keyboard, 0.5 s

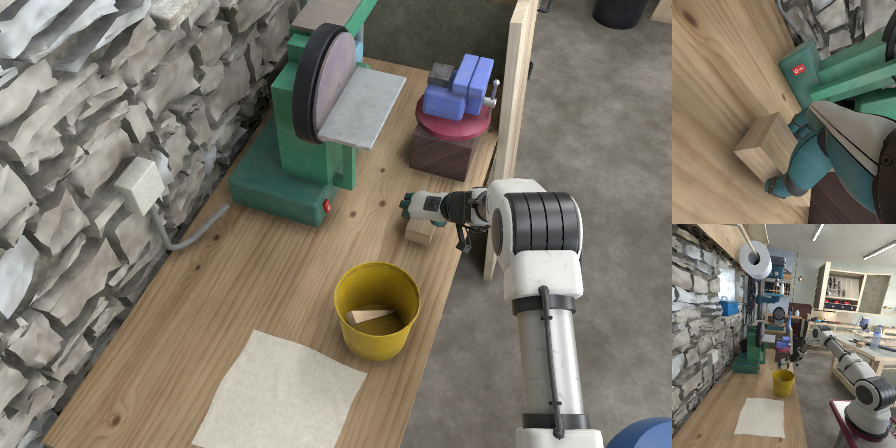R 185 1070 839, 12 89 44, -94 -5 35, 54, tips 16 11 124, 21 81 125, 4 81 125, -13 81 121. Camera 1111, -2 79 61, 100 2 0

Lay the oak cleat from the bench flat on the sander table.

> r20 s4 x14 middle 1 1 1
